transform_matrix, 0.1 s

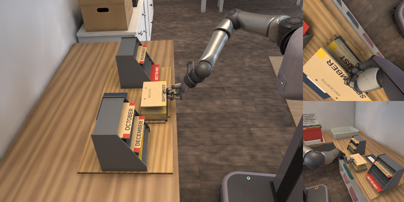R 538 -138 858, 98 10 -16, -16 2 -99, 0, tips 13 33 104, 20 43 105, 5 44 105, -9 32 49. Base. Camera 433 758 1561, 15 -76 -64, -99 -14 -6
matrix: 0.092 -0.163 0.982 0.538 -0.995 0.023 0.098 -0.138 -0.039 -0.986 -0.160 0.858; gripper: 0.000; thumb: 0.013 0.033 0.104; index: 0.020 0.043 0.105; middle: 0.005 0.044 0.105; ring: -0.009 0.032 0.049
base: 0.000 0.000 0.000

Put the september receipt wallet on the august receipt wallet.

matrix: 0.093 -0.163 0.982 0.539 -0.995 0.023 0.098 -0.137 -0.039 -0.986 -0.160 0.853; thumb: 0.016 0.055 0.093; index: 0.017 0.033 0.100; middle: 0.005 0.037 0.101
